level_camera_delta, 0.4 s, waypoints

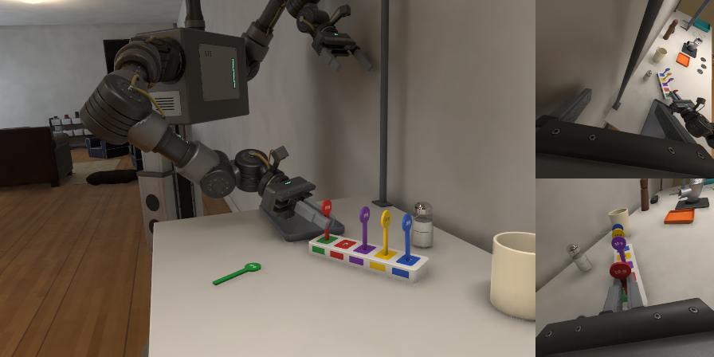R 97 253 727, 69 38 -62, -67 -1 -75, 9. L 229 -44 1103, 42 65 -63, -82 -2 -57, 110. Camera 315, -1 22 98, 100 5 0

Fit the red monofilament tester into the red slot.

R506469495500500500497 L500500500
